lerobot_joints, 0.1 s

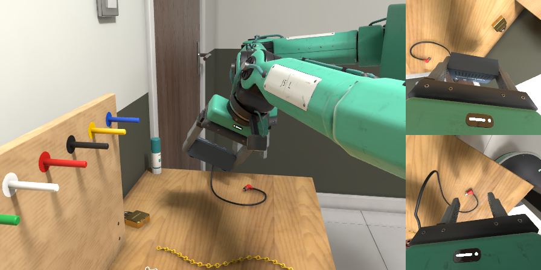R joints 83 15 -88 109 84 -93 -34, 462 35 82, 0 -1 -100, -79 -61 0, 60. L joints 84 64 -86 131 64 -60 -7, 534 202 142, 51 -33 -80, 86 26 44, 90. Torso joints 565. Camera 432 904 406, 16 -94 -30, -99 -16 0
{"right_j1.pos": 83.4, "right_j2.pos": 15.2, "right_j3.pos": -88.0, "right_j4.pos": 108.6, "right_j5.pos": 83.7, "right_j6.pos": -92.6, "right_j7.pos": -34.3, "right_grip.pos": 55, "left_j1.pos": 84.0, "left_j2.pos": 64.2, "left_j3.pos": -86.0, "left_j4.pos": 131.3, "left_j5.pos": 64.0, "left_j6.pos": -60.4, "left_j7.pos": -6.9, "left_grip.pos": 82, "t1.pos": 564.7}

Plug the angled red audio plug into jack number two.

{"right_j1.pos": 82.0, "right_j2.pos": 13.4, "right_j3.pos": -90.2, "right_j4.pos": 108.5, "right_j5.pos": 81.7, "right_j6.pos": -90.9, "right_j7.pos": -50.4, "right_grip.pos": 55, "left_j1.pos": 84.0, "left_j2.pos": 64.2, "left_j3.pos": -86.0, "left_j4.pos": 131.3, "left_j5.pos": 63.9, "left_j6.pos": -60.4, "left_j7.pos": -6.7, "left_grip.pos": 73, "t1.pos": 564.7}
